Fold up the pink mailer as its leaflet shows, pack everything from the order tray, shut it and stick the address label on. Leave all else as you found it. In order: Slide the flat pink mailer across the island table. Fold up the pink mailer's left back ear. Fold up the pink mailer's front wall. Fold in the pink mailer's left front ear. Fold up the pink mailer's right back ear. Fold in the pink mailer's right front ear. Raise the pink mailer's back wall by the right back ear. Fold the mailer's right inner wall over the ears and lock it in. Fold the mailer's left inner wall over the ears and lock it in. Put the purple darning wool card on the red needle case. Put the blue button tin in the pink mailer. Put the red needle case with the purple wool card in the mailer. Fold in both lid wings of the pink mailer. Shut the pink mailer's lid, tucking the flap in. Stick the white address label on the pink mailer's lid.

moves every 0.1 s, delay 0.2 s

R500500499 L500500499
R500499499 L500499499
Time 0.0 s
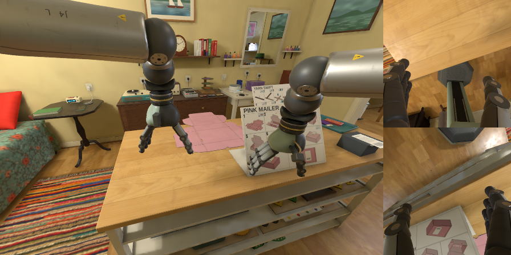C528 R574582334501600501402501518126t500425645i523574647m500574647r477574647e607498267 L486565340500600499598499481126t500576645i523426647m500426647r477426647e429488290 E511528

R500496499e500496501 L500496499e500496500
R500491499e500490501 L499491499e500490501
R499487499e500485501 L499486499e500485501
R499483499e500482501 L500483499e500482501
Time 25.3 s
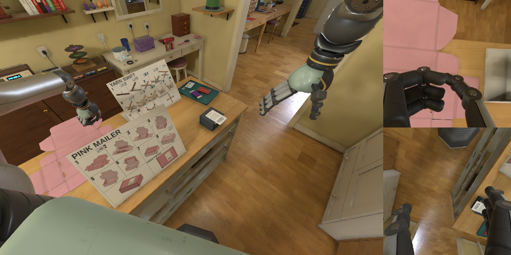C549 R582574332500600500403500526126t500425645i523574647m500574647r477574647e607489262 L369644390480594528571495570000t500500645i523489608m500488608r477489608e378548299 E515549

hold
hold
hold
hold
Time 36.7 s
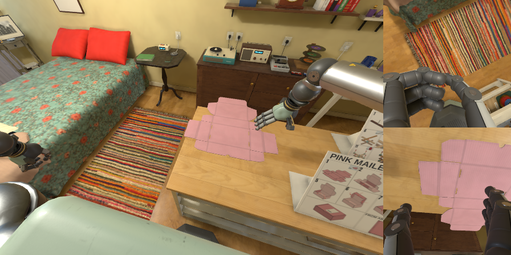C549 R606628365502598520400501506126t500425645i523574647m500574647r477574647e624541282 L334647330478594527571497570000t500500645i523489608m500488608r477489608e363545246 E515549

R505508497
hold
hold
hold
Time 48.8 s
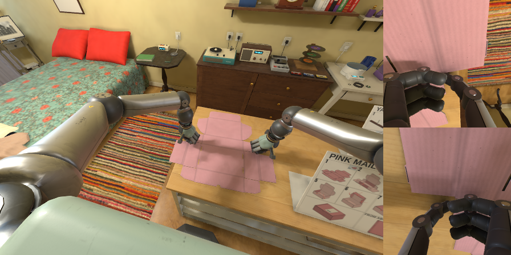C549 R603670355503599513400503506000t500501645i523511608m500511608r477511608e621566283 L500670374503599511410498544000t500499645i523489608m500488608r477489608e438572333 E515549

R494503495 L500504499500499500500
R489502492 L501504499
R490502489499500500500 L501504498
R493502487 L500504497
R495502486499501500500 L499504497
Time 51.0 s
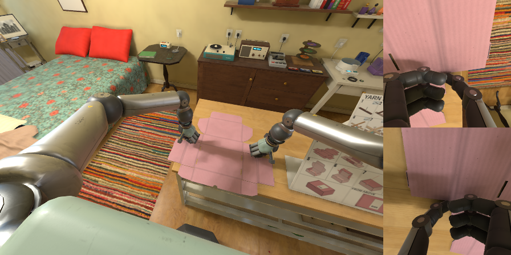C549 R600669349503599512400502507000t500499646i523511608m500511608r477511608e624566279 L500669374504599512410498544000t500502646i523489608m500488608r477489608e438572332 E515549

B465499498
Rt500498501 Lt500502501 B478499499
Rt500499501 B492500500
Lt500501501
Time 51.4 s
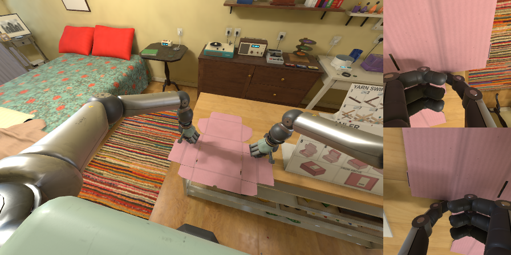C549 R600669349503599512400502507000t500498646i523511608m500511608r477511608e624566280 L500670375504599512410498544000t500502646i523489608m500488608r477489608e438572333 E515549

Lt500501500
Rt500499501 Lt500501501
hold
hold
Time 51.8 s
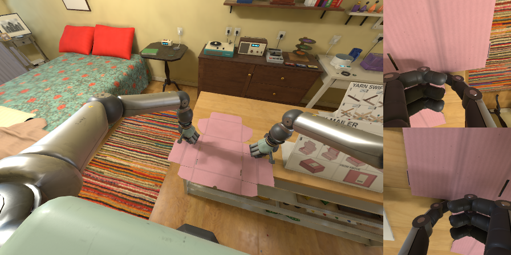C549 R600670348503599512400502506000t500499645i523511608m500511608r477511608e624566280 L499670374503599512410498544000t500500645i523489608m500488608r477489608e438572332 E515549

R488485492t500499501 L496498503
R474472483500501500500 L493495506499499499500
R466477477501503500500t500500499 L494495509496495497500t500501501
R461491471501504500500t500501499 L496498511492490494500t500499499
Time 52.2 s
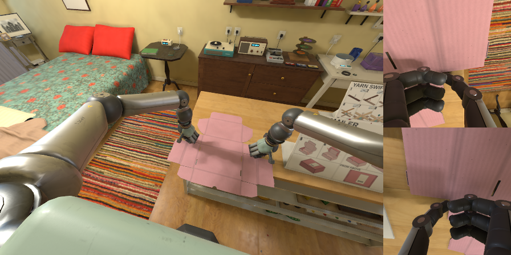C549 R596665346503599512400502507000t500499646i523511608m500511608r477511608e625565278 L498669375503599511410498544000t500501646i523489608m500488608r477489608e437572332 E515549

R460499469501505500500 L499501513490488493500
R459502469501505500500 L500503514489488493500
R458503468501505500500e491505508 L500502508493493496500
R457502468502505500500e487496514
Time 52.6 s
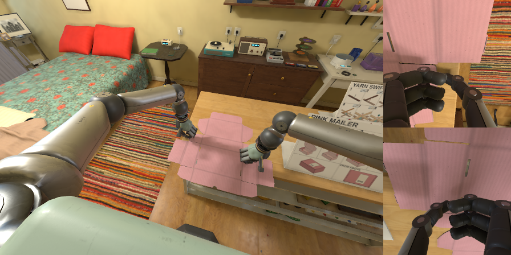C549 R579661334504599513401502513000t500499645i523511608m500511608r477511608e627565277 L497669380511599500405510530000t500501645i523489608m500488608r477489608e439572332 E515549

R456501468502505500500e482489520
R457502469501505501500e478493521
R460505470501505501500e474495522
R465508472501505500500e470498522
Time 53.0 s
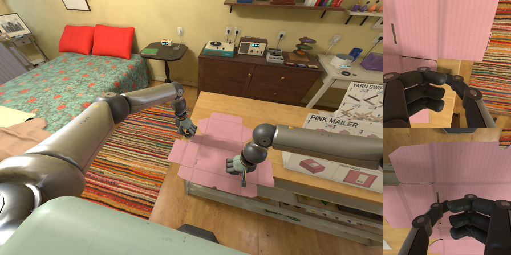C549 R560662320504599516402501521000t500499645i523511608m500511608r477511608e621564283 L497669381513599496404514526000t500500645i523489608m500488608r477489608e443572333 E515549

R475515479e477506515
R484523485e486516506
R494526493
R499522499 L502500499
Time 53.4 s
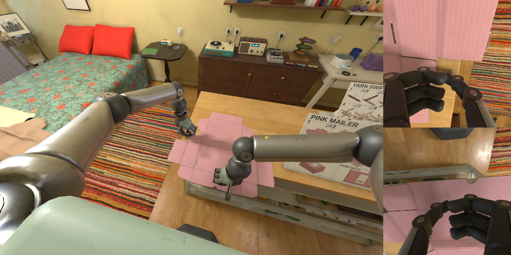C549 R547667310505598517403500526000t500499645i523511608m500511608r477511608e610563291 L497669381513599496404514526000t500500645i523489608m500488608r477489608e443572333 E515549

R501513501 L510501497
R500505500 L518501494
Rt500501500 L523500492
R501498500 L521500493
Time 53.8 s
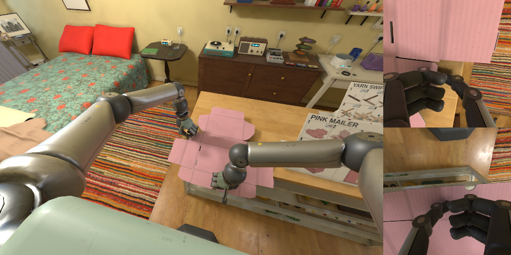C549 R546674309505598517403500526000t500500645i523511608m500511608r477511608e608570291 L500669381513599496404514526000t500500645i523489608m500488608r477489608e444572333 E515549

R501485505 L514500495t500499500
R501474512500500501500
R502477527502499504500
R503487542504498508500
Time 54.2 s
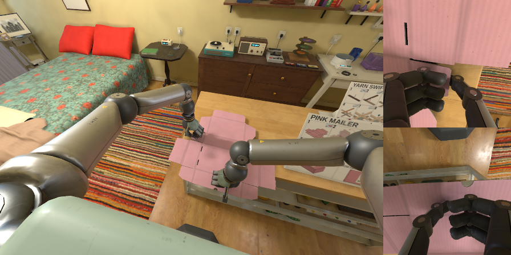C549 R546669311504598517403500526000t500501645i523511608m500511608r477511608e608568291 L507669379513599496404514526000t500501645i523489608m500488608r477489608e449573333 E515549

R505494549505498511500t500499500
R506496551505498511500
R505497551505497511500
R504498549505497510500
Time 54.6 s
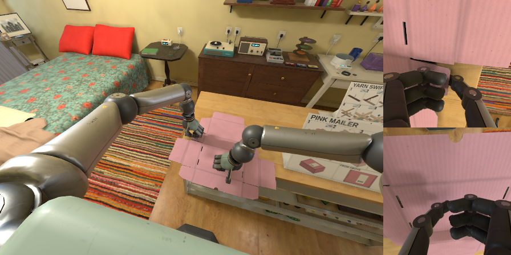C549 R548664330492597522404487523000t500500645i523511608m500511608r477511608e615564288 L507669379513599496404514526000t500500645i523489608m500488608r477489608e449573333 E515549

R503507539504499508500
R501516527503499506500 L501499499501500501500
R501521514 L504492499502500507500
R500519504 L508483499503500513500t500499499
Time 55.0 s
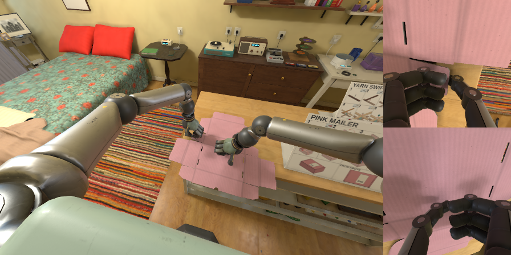C549 R549665350479594527406473519000t500500645i523511608m500511608r477511608e617566286 L507669379513599496404513526000t500500645i523489608m500488608r477489608e449573333 E515549

R500513499 L512479497503500510500
L515481495e516485502
L517485495e516485502
Rt500495503 L521488494e519486500
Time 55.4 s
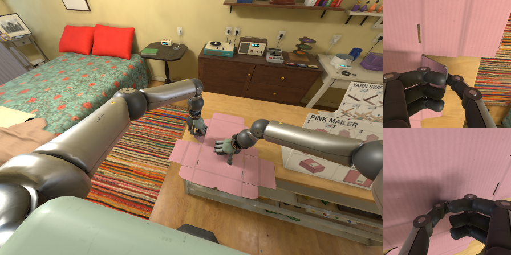C549 R549671353477593528406471518000t500504642i523511608m500511608r477511608e614571286 L511662379500600500403500526000t500500645i523489608m500488608r477489608e458569334 E515549

Rt500494504 L524493493e521489498
Rt500493504 L525498493e525492497
L523504493e525495495
Rt500492505 L522507494e526497494
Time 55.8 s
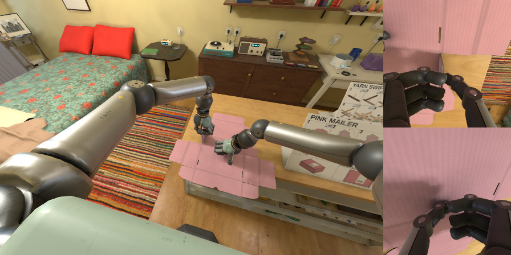C549 R550671353477593528406471518000t500504642i523511608m500511608r477511608e615571286 L521658376500600500403500526000t500500645i523489608m500488608r477489608e465563334 E515549

Rt500491505 L519511494e524501493
Rt500490506 L516513495e520505492
Rt500490506 L512514496
Rt500489506 L509514497t500500501
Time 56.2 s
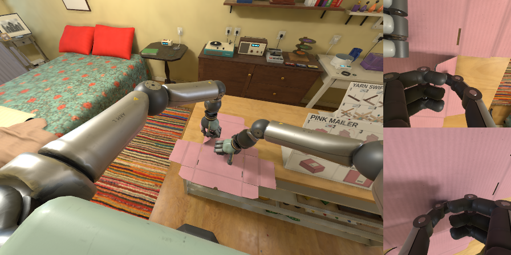C549 R549670353477593528406471518000t500503643i523511608m500511608r477511608e615571286 L530661374500600500403500526000t500499644i523489608m500488608r477489608e476561331 E515549

Rt500489506 L506512498
Rt500488506 L504510499
L502506499
Rt500487507
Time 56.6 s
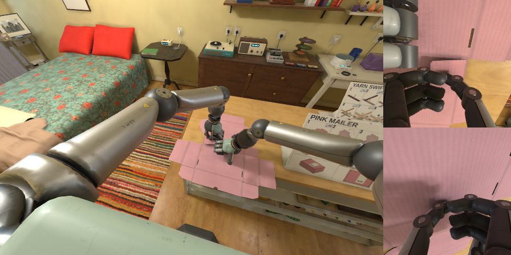C549 R549670353477593528406471518000t500503643i523511608m500511608r477511608e615571286 L534666372500600500403500526000t500500645i523489608m500488608r477489608e483565328 E515549

Rt500486507
Lt500500499
Rt500486507
Rt500485507
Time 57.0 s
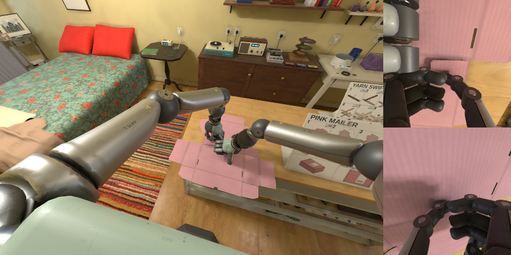C549 R549670353476593528406471518000t500502644i523511608m500511608r477511608e615571286 L534667372500600500403500526000t500500645i523489608m500488608r477489608e484566328 E515549

Lt500501500
hold
Rt500485507 L500502501
Rt500484507
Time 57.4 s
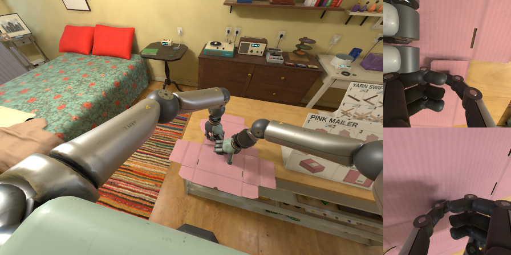C549 R549670353476593528406471518000t500502644i523511608m500511608r477511608e615571286 L534667372500600500403500526000t500500645i523489608m500488608r477489608e484566328 E515549

hold
hold
Rt500483507 L500480498
L500459497e483471511
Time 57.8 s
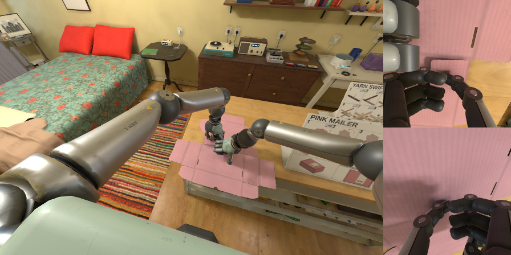C549 R549670353476593528406471518000t500502645i523511608m500511608r477511608e615571286 L535667373500600500403500526000t500500645i523489608m500488608r477489608e485566327 E515549

L493456496e478464513
L483465494t500499500e471465512
Rt500482507 L468479492
L456489490
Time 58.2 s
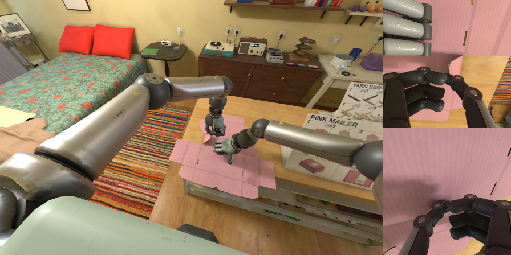C549 R549670353476593529406470518000t500501645i523511608m500511608r477511608e615571286 L532650371500600500404500526000t500500645i523489608m500488608r477489608e474552333 E515549

L456496484501500499500
L463499477503500498500
L475504465506501495500
Rt500482506 L484508455509502492500
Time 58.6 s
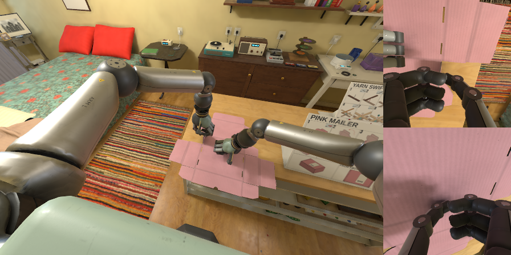C549 R549669353476593528406470518000t500501645i523511608m500511608r477511608e615570286 L516646366501600502403501526000t500500645i523489608m500488608r477489608e456549336 E515549

R502509498497501500500 L489510449511503490500
R502508498494501502500e493499506 L492510449511503490500
R502508498492501502500e492499506 L494511447510503491500
R503508498492501502500e492502505 L497512448510503491500
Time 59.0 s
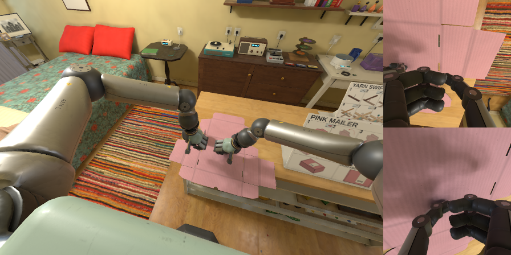C549 R549670353475593526407470519000t500500644i523511608m500511608r477511608e615571287 L509649347514598517405508530000t500500645i523489608m500488608r477489608e433552335 E515549

R503508497492501503500t500484507 L502514449510502492500
R503508497492501503500 L509515452509501494500
R502508497492501502500 L517517456507501496500
R502508497492500502500t500485506 L521520458507500498500e558527505
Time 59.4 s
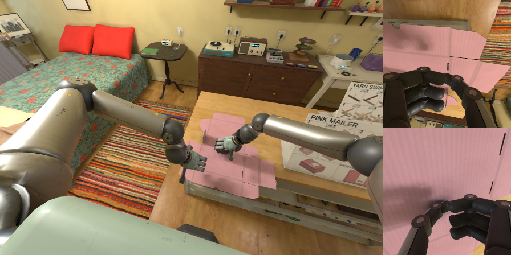C549 R549670354470594516409467523000t500499645i523511608m500511608r477511608e613570289 L509654325526591531407515534000t500500645i523489608m500488608r477489608e426560332 E515549

R502508496493500503500 L523521460507500499500
R502508496492501503500 L524523462507500499500
R502508496492501502500t500486506 L521531472505500498500
R501507496493501502500 L518537484e521524488
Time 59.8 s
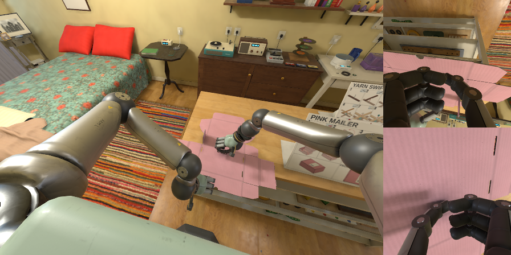C549 R549670354465593507411464527000t500499645i523511608m500511608r477511608e609570290 L518662307530587540408515536000t500500645i523489608m500488608r477489608e449572333 E515549

R500507496495500501500 L513532499501500500500e511506496
R500507495497500500500t500486506 L511517510501500500500e506492502
L507495511502500499500
L503478507503500499500
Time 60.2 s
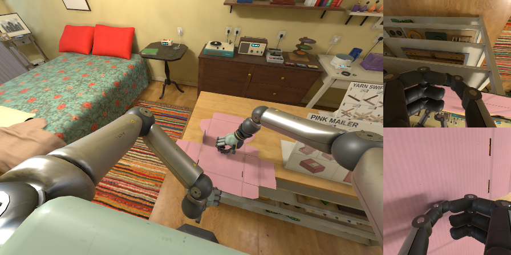C549 R550670354462592501412463530000t500499645i523511608m500511608r477511608e605570293 L526675302531585544408515536000t500500645i523489608m500488608r477489608e463583329 E515549

L503472510503500499500
Rt500487506 L505472516
L507475522500501498500t500501500e486474511
L509480525499502497500t500501501
